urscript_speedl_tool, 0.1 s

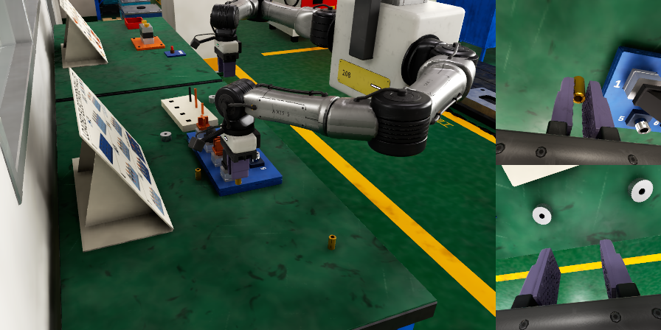R -69 480 1439, 0 100 0, -36 0 93, 46. L -21 527 874, -1 100 0, -36 0 93, 14. Base. Camera 630, 0 51 86, 100 0 0

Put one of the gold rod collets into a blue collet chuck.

speedl(in_tool([0.000, 0.000, 0.000, 0.00, 0.00, 0.00]), a=5) # right
rq_move(131) # right
speedl(in_tool([-0.144, 0.209, -0.061, 0.00, 0.00, 0.00]), a=5) # left
rq_move(255) # left
set_base([0.000, 0.000, 0.00])
